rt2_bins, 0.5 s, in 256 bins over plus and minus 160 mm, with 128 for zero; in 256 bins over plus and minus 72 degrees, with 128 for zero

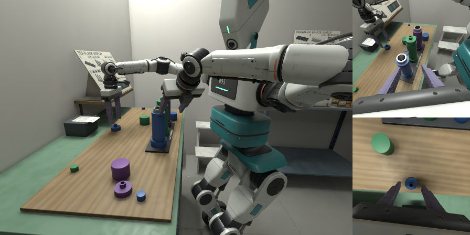R 614 -254 74, -1 0 -100, 44 90 0, 72. L 389 45 199, 7 -71 -70, -100 -9 0, 72. Base. Camera 563 660 394, -28 -90 -33, -96 30 2

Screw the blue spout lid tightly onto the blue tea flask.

0 129 128 128 128 127 128 112 143 125 59 110 126 151 112 128 128 128
